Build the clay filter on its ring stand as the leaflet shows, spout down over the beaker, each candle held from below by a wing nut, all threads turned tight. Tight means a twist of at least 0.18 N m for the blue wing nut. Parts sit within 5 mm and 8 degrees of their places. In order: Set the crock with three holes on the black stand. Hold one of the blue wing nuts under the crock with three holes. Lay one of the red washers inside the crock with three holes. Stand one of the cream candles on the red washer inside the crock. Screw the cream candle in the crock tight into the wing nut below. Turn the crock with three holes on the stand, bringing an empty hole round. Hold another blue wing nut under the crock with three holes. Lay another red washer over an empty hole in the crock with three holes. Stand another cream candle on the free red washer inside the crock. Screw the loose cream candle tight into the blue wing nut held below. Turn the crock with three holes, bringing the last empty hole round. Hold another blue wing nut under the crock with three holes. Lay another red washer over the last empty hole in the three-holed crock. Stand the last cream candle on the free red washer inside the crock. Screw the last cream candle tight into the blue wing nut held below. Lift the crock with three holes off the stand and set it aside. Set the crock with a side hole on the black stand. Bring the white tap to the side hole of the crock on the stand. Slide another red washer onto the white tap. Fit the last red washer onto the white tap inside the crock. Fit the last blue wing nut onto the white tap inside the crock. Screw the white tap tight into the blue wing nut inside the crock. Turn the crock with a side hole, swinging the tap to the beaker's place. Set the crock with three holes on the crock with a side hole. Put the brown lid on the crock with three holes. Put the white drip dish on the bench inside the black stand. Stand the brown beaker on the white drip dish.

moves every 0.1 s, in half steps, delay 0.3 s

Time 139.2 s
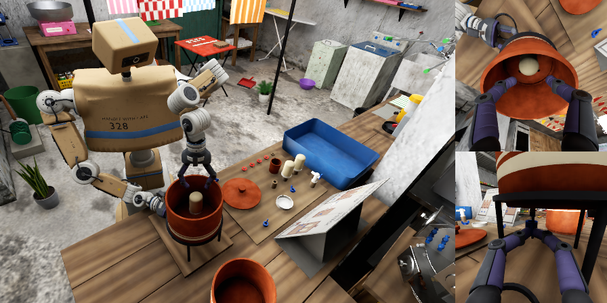C540 R485705389590483459459502409000t500494645i500507646e373691426 L491660386503599488600497499050t500533646i500467647e494591449

R499492498 L498528501
R501492502
R501492507
R498492507
R495494504
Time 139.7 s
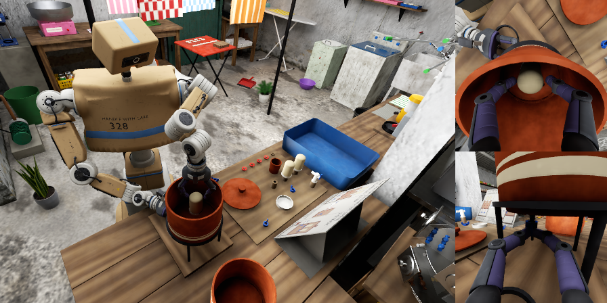C540 R484704389590483459459502409000t500494645i500507646e372691425 L491671386500600500600500498050t500533646i500467647e488599443

R494494499
R497492500
R500490500
hold
hold
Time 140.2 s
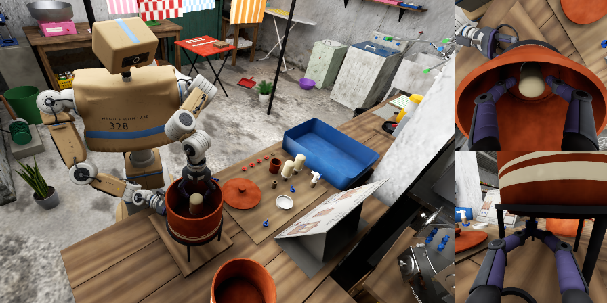C540 R484703389590483459459502409000t500494645i500507646e371691425 L491671386500600500600500498050t500533646i500467647e488599443

hold
hold
hold
L498500507
hold
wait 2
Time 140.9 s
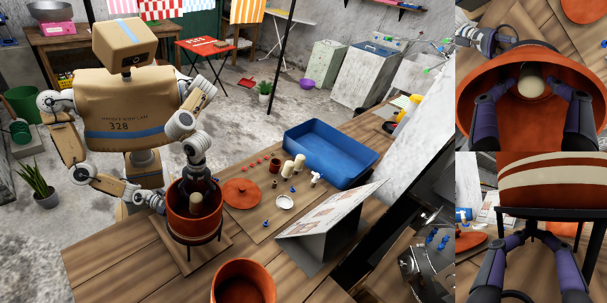C540 R484702389590483459459502409000t500494645i500507646e371691425 L491671386500600500600500498050t500533646i500467647e489599443

hold
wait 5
R497502503499500498500
R498506501
R501508502
R504506499
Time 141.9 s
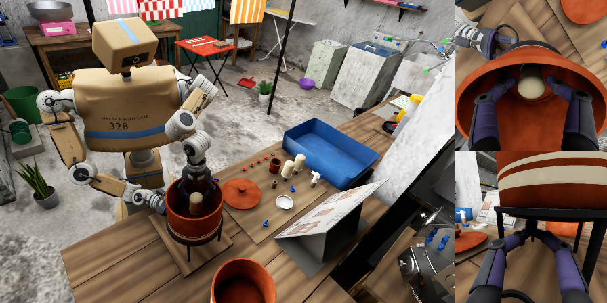C540 R484703389590483459459502409000t500494645i500507646e372691425 L491671386500600500600500498050t500533646i500467647e489599443

R504502499
R504498499
Re510492494
R500494500
R498492501
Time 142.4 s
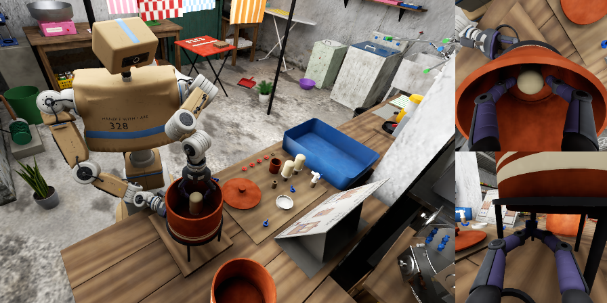C540 R485705389590482459459502409000t500494645i500507646e374691427 L491671386500600500600500498050t500533646i500467647e489599443

R500490503
R497494503
R494492502
R494492499
hold
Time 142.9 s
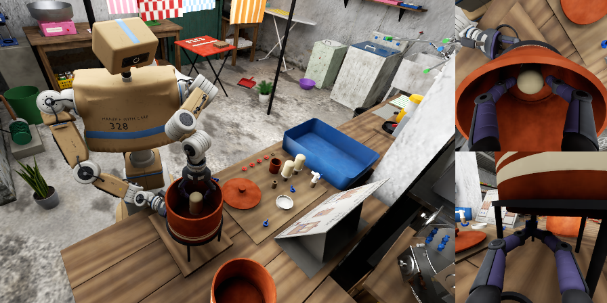C540 R486704389590483459459502409000t500494645i500507646e375690426 L491671386500600500600500498050t500533646i500467647e489599443

R500494500
R501494502
R500492503
R498490504
hold
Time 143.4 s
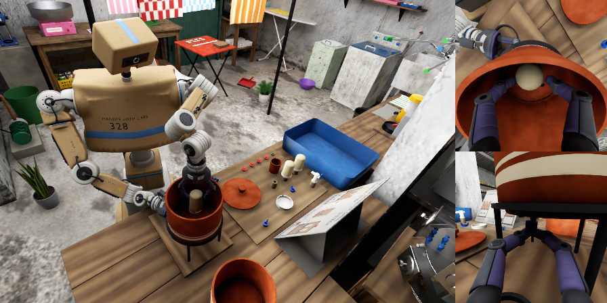C540 R486703388590483459459502409000t500494645i500507646e374690425 L491671386500600500600500498050t500533646i500467647e489599443

R497496503
R497496503
hold
hold
hold
